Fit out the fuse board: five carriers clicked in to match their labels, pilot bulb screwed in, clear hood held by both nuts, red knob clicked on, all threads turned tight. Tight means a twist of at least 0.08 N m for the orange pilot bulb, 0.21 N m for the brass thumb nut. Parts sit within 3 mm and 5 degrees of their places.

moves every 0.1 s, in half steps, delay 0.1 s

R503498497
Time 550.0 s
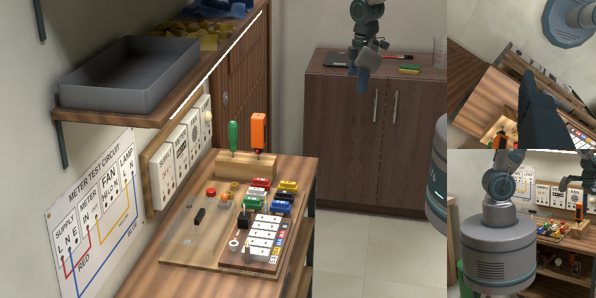C527 R599680686500600500508500400090e634541636

B503504500
B509515500
B517529500
B524540500
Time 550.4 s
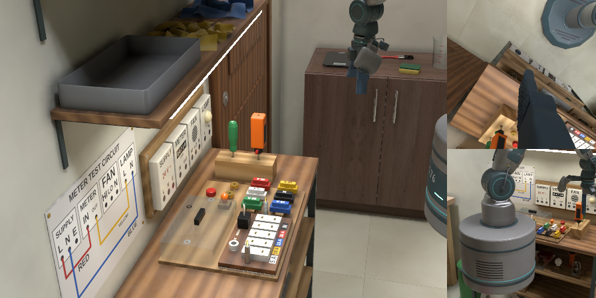C527 R597680683500600499508499400090e632541634

B528546500
B527545501
B522538501
B515526500
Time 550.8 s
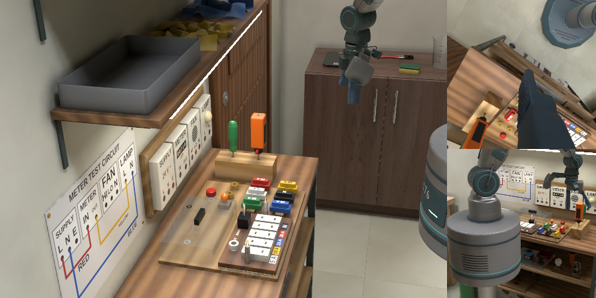C527 R588679664500600500508500400090e623541615

R507498507
hold
hold
hold
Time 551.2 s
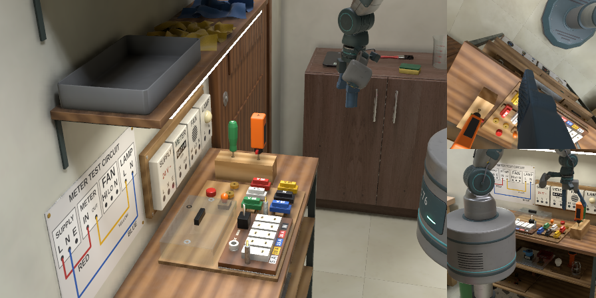C527 R585679658500600500508500400090e620541609

hold
hold
hold
hold
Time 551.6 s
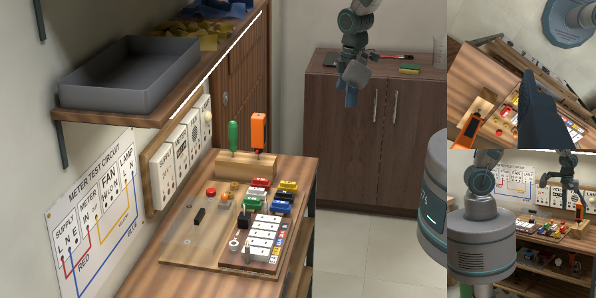C527 R585680658500600500508500400090e620541609

R485486492500502506460
R465472482503506511460
R440454471504510517460
R424444464504512522460
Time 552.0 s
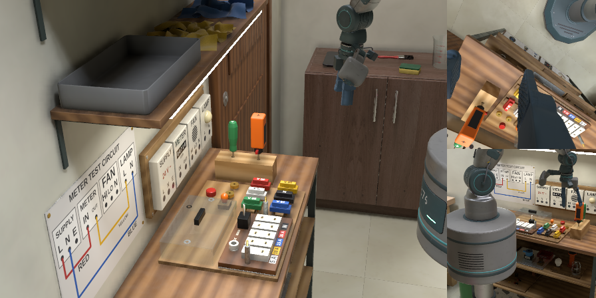C527 R580676656495600501505501400058e620540607

R415438463504514525473
R415438463503514527500
R415436463501514528500
R415436463501514528500
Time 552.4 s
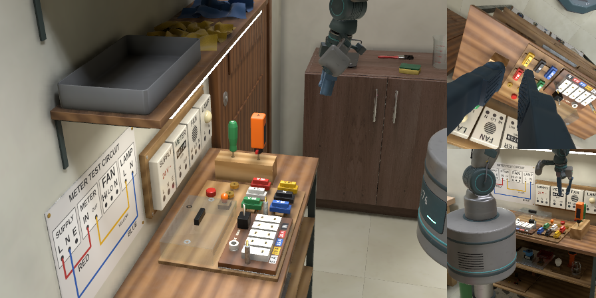C527 R565666650481598505496504400023e622535597

R413436462500512527500
R413436462500512527500
R415434463500512527500
R415434463500512530500
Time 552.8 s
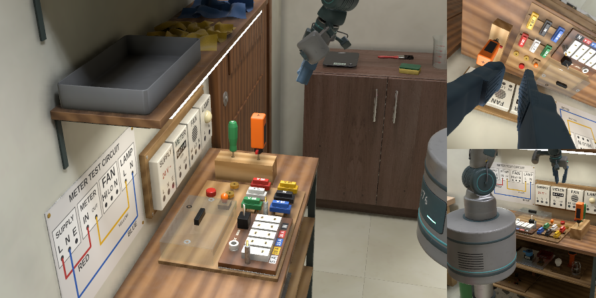C527 R545652642463592509485503401023e624532589

R416434462500512530500
R417436463499512528500
R426442468497510524500
R439452472498508520500
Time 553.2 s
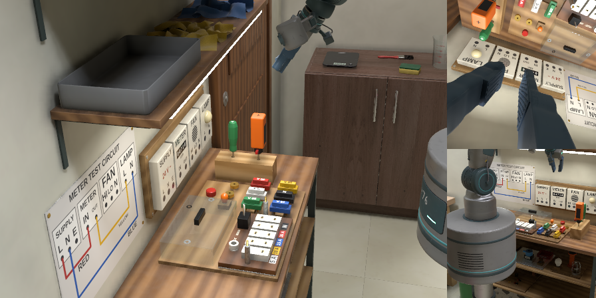C527 R527639635447584513476499403023e625531583

R458464481499504516500
R475476486501502511500
R488486492499502507500
R494490495
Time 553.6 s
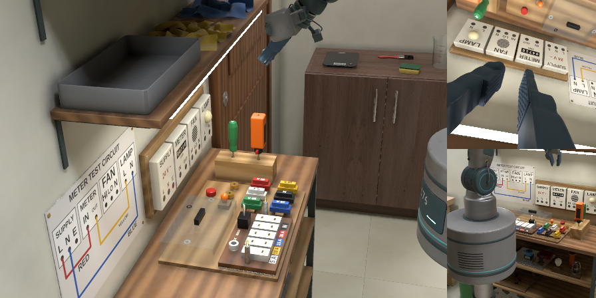C527 R519634632441579514472496404023e625530581

hold
hold
hold
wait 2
R507496495
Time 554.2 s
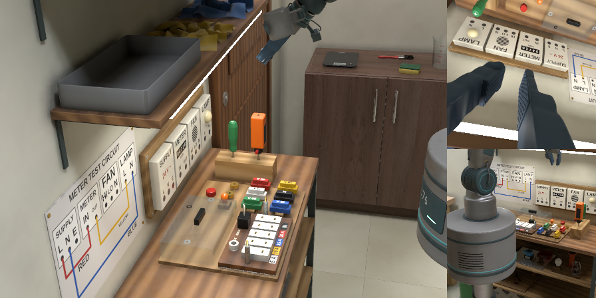C527 R518633632440579514472496404023e625530581

hold
hold
R503496497
hold
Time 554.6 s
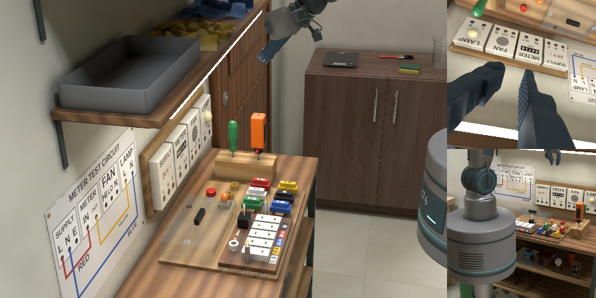C527 R519633632440579514472496404023e626530580

hold
R503500497
R504506498e499510501
R504514498e499518501
R504520498e499526501
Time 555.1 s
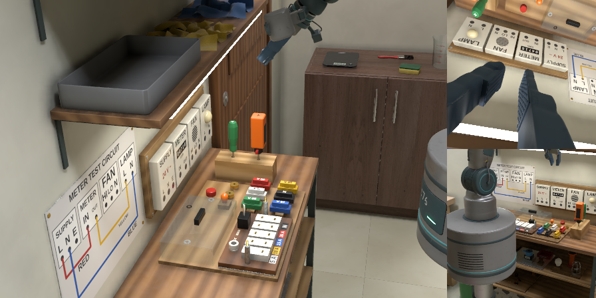C527 R519634632440579514472496404023e626531580

R503526497e499530501
R503534497e499538501
R503540497e497544500
R503546497e496546502
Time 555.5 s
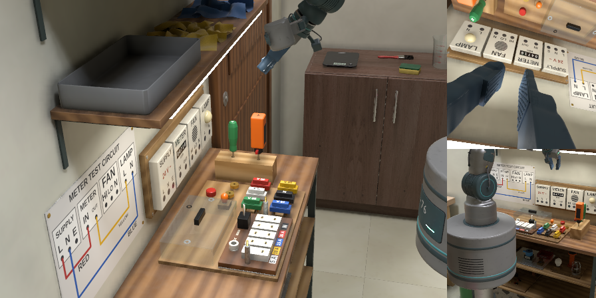C527 R519641631440579514472496404023e626537580

R503552497e493546505
R503550497e493546505
R503542500e496544502
R504538498e499544501
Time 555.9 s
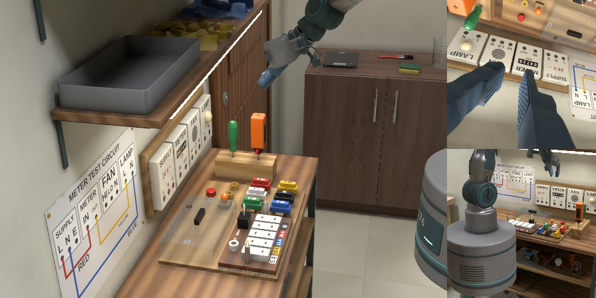C527 R519650631440579514472496404023e625546581

R504538498e499544501
R503542497e497544500
R501542499e496544502
R503540497e499544501
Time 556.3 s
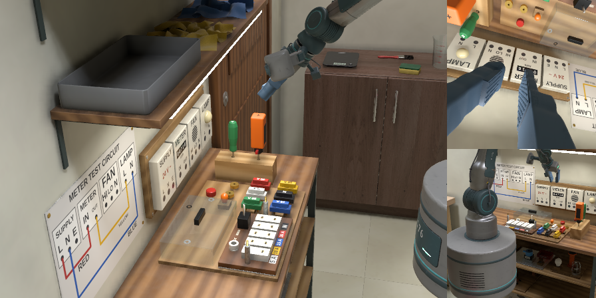C527 R519660632440579514472496404023e625555581

R503540497e499544501
R503538497e499544501
R503538497e499544501
R503542500e499544501
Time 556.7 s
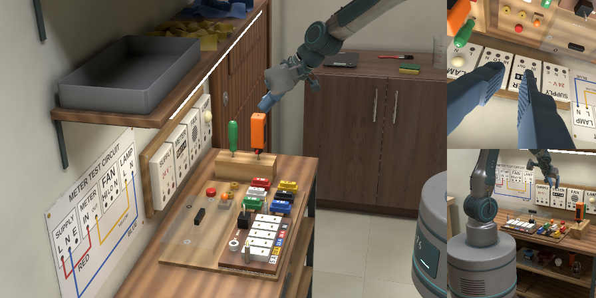C527 R519669631440579514472496404023e625564581

R504542498e499546501
R504544498e496546502
R503542497e497544500
R501540499e496544502
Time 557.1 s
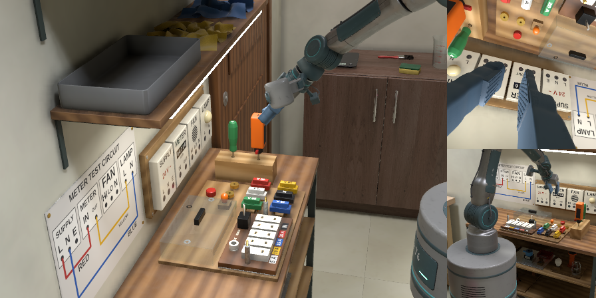C527 R519678631440579514472496404023e625573581

R501538499e499544501
R503538497e500544500
R503542497e499546501
R503542497e499546501
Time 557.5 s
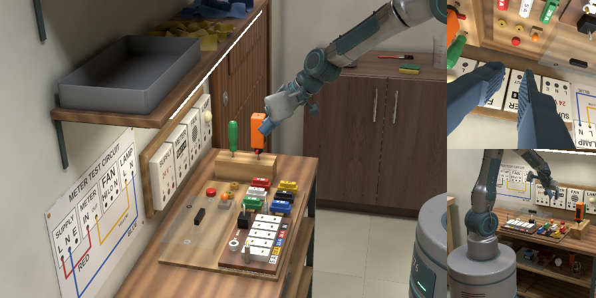C527 R519687631440579514472496404023e625582581

R503544500e497546503
R503540500e499544501
R503540497e499544501
R503540497e499544501
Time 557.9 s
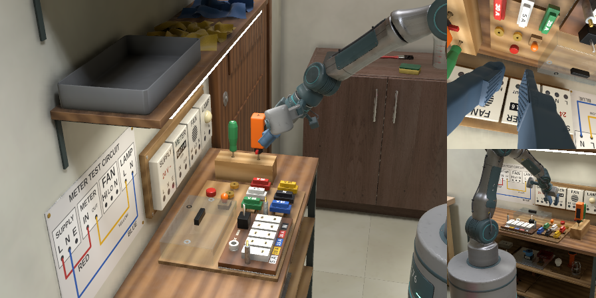C527 R519695632440579514472496404023e625591581

R503542497e496544502
R503540500e499544501
R501540499e499544501
R501540499e499544501
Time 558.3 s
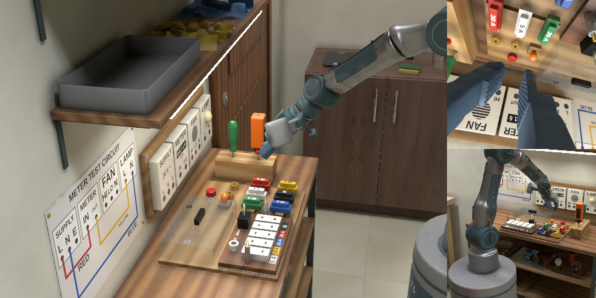C527 R519705632440579514472496404023e625600581

R503540497e499544501
R503540497e499544501
R504540498e499544501
R501540499e499544501
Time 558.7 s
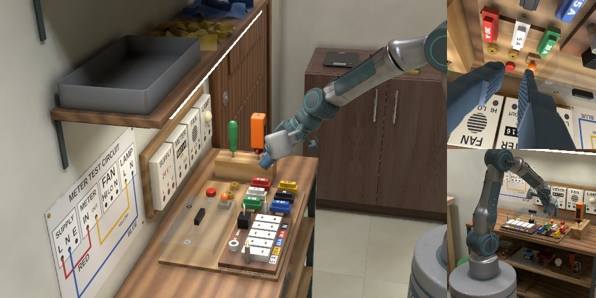C527 R519713631440579514472496404023e625609581

R501540499e499544501
R501538499e499544501
R503534500e501542499
R504528498e504542498
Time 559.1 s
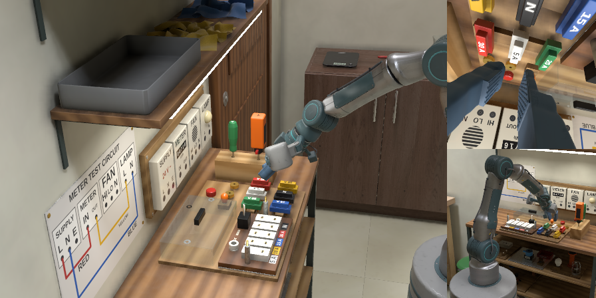C527 R519722631440579514472496404023e625618581

R503520497e503532497
R501512499e500518500
R501504499
hold
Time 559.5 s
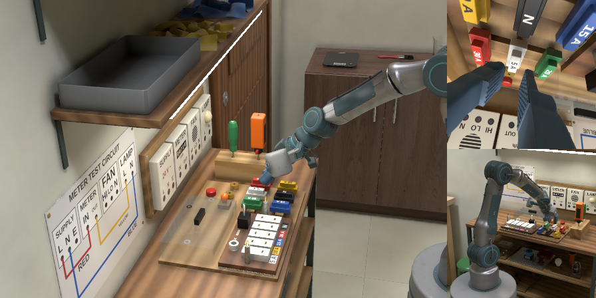C527 R519726631440579514472496404023e626624580

hold
hold
R497512503
R490524508
R481528510
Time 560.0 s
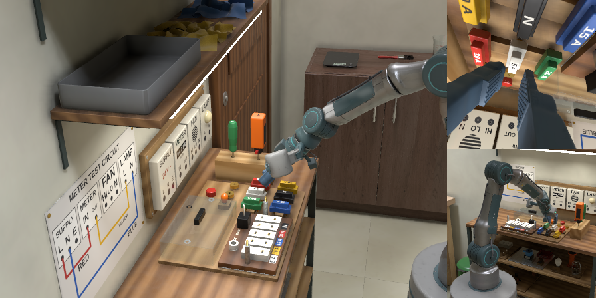C527 R519727632440579514472496404023e625624581

R476522506
R480520504
R489520503
R496516504
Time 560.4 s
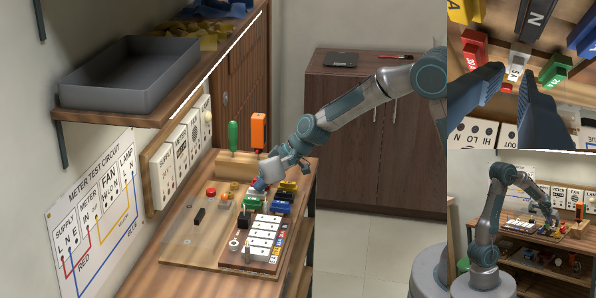C527 R514733633440579514472496404023e619627584

R500508503
hold
hold
R503500497500500500477
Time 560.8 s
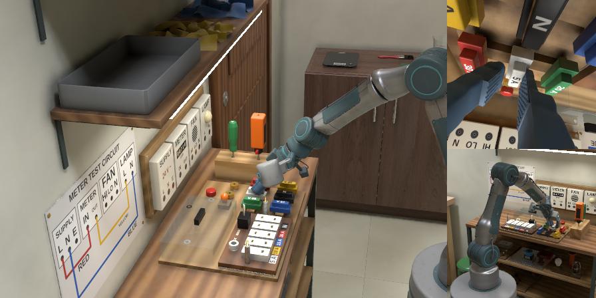C527 R513736634440579514472496404023e617628585

hold
hold
hold
R501496499
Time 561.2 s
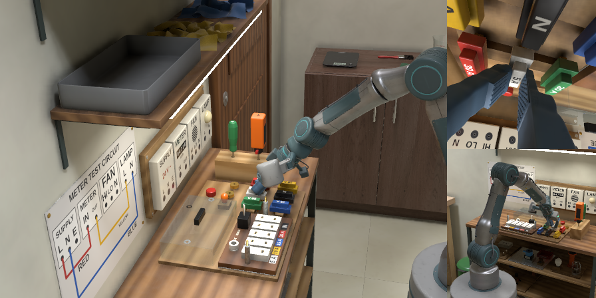C527 R513736634440579514472496404014e617628585

R503480497
R503458494
R502440477
R501434457
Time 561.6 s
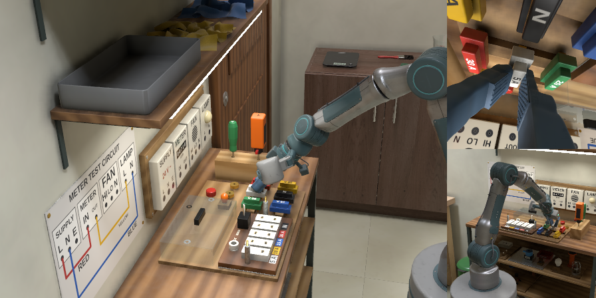C527 R513734634440579514472496404013e619627584

R499438432499500501500
R500440414
R498442404497498500500
R498444401497498500500
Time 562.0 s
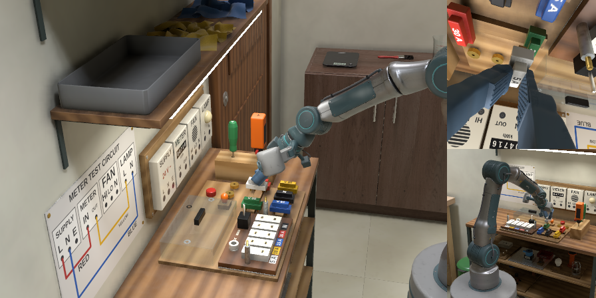C527 R513720622439578514472495404013e627623576

R496462402
R496484400
R495504395496498502500
R496514391
